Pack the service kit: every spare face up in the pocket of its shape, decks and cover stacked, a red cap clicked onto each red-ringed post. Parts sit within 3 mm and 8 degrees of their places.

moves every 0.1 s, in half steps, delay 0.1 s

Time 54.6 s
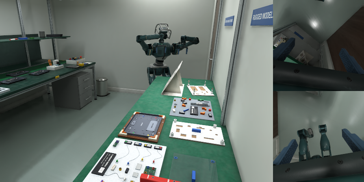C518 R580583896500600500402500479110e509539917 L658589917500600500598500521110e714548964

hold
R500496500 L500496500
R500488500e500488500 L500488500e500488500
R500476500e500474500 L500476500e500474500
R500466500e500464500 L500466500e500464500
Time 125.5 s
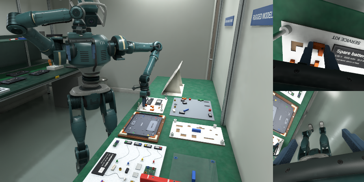C518 R426539496500600500412500453110e352496497 L514648604501600500528500596027e537540651

L500504500
L500502500
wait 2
L500500500500500500510
L500500500500500500509
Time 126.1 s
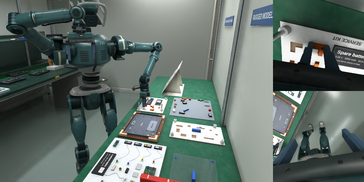C518 R426539496500600500412500453110e352496497 L514649604501600500528500596027e537540650

hold
hold
L500490500
L502474501
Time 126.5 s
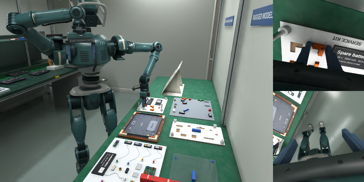C518 R426539496500600500412500453110e352496497 L514649604502600500528500596036e537540650

L522470510500494500500
L556482524500482500500
L586492537500470500504e473470542
L604496546500464500500e471474541
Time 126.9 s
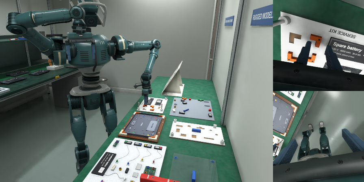C518 R426539496500600500412500453110e352496497 L519644607501600500522500598036e534535656

L608496546500464500500e477478532
L611496550500464500500e484484521
L611498550500462500500e492496509
L612498551500462500500
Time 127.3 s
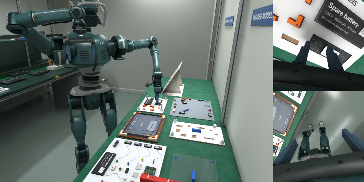C518 R426539496500600500412500453110e352495497 L543643617501600500494500600040e529530663

L610496547500466500500
L612496548500466500500
L610498547500468500500
L609498549501470498500
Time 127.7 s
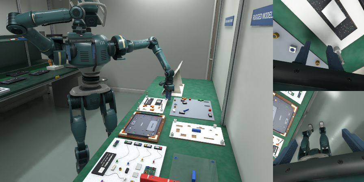C518 R426539496500600500412500453110e352496497 L567642629500600499467501594040e530532662

L604498549501474498500
L598498547500478500500
L585500541500482500500
L570500531501486498500
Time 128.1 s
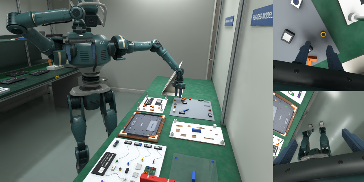C518 R426539496500600500412500453110e352496497 L590642639500600499449501586040e535537654

L550504523501490498500
L527514513
L510516507500498500500
hold
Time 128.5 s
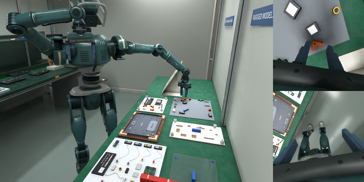C518 R426539496500600500412500453110e352496497 L601643644500600499443501582040e540545644

hold
hold
L503504499501500498500
L503510499
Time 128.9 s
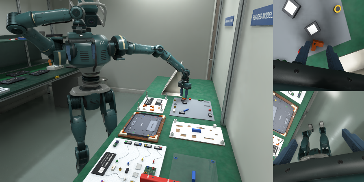C518 R426539496500600500412500453110e352496497 L602643645500600499443501582040e540546643

L501516498501500498500
L500518500
L500516500
L500512500
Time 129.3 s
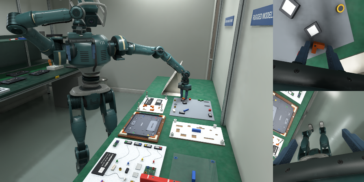C518 R426539496500600500412500453110e352496497 L602647644501600499443501582040e540548641

L500506500
hold
hold
L500500500500500500460
hold
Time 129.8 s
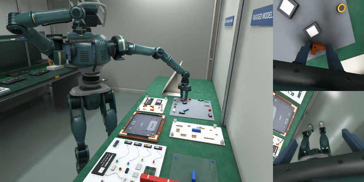C518 R426539496500600500412500453110e352496497 L602648644501600499443501582040e541549640

L500502500
hold
hold
hold
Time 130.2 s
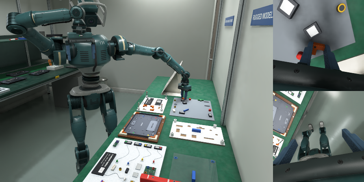C518 R426539496500600500412500453110e352496497 L602648644502600499443502582027e541549640

L498482499
L492464495500504500500
L465466480500512500500
L437478461500518500500
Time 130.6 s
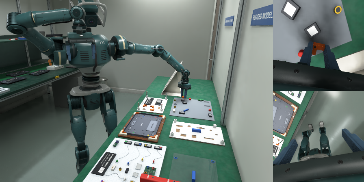C518 R426539496500600500412500453110e352496497 L600643643501600500445501583027e540545643

L417486448500524500500
L400488438500532500500e467466562
L390490434500536500500e468476549
L386494433499536502500e475480534
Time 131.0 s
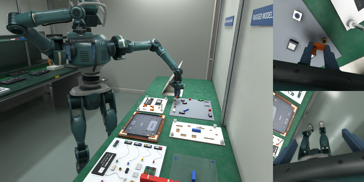C518 R426539496500600500412500453110e352496497 L581641632502600500462501593027e533535657

L388496434501538503500e485486519
L386498433501540503500
L388502434501538503500
L388504437501536503500
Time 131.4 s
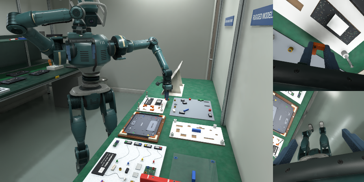C518 R426539496500600500412500453110e352496497 L556640617502600500491500600027e529532663

L388506437502532501500
L388508434500530500500
L394508439499526502500
L399510442499522502500
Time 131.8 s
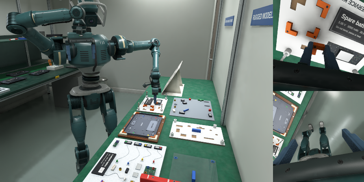C518 R426539496500600500412500453110e352496497 L532641602502600501515499599027e533534657

L411510450499516502500
L429508459501512503500
L454514475502508501500
L477522488500504500500
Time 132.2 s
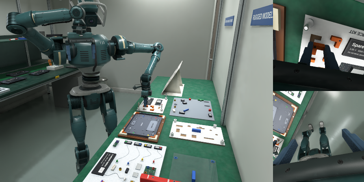C518 R426539496500600500412500453110e352496497 L515643592501600501527499596027e539542646

L492518497
hold
L500500500
hold
hold
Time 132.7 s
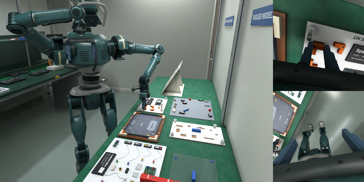C518 R426539496500600500412500453110e352496497 L513646591501600501527499596027e540545642

L500502500
L500506500
L500508500
L500508500
L500508500
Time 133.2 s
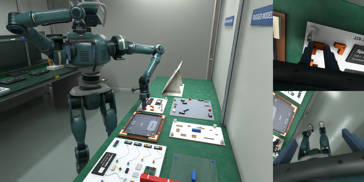C518 R426539496500600500412500453110e352496497 L513647591501600501527499596027e540546642

L500508500
L500506500
hold
hold
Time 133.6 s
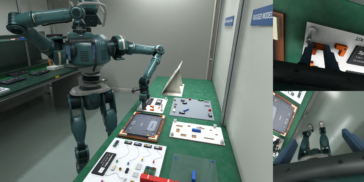C518 R426539496500600500412500453110e352496497 L513649591501600501527499596027e541546641

L500500500499500502510
L500500500499500502509
hold
hold
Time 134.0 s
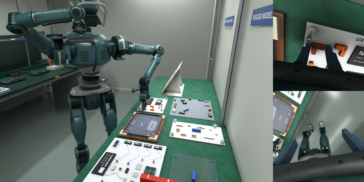C518 R426539496500600500412500453110e352496497 L513649591501600500527500596036e541546641

hold
L500488500501498498500
L503470499501492498500
L511462498500466500500
L524462496500432500500
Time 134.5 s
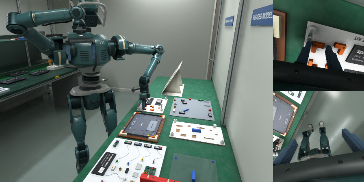C518 R426539496500600500412500453110e352496497 L513646591501600501525499597036e540545642

L528464497500414500500
L528468497500412500500
L527470496500412500500
L529470495498410499500
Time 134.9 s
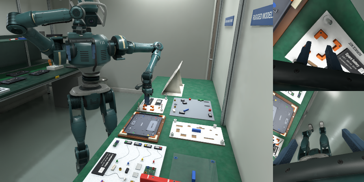C518 R426539496500600500412500453110e352496497 L518638590501600501466500594036e538540648

L529470495498408499500
L525470497500410500500
Re500502500 L525472497500410500500e490496520
L527472496500410500500
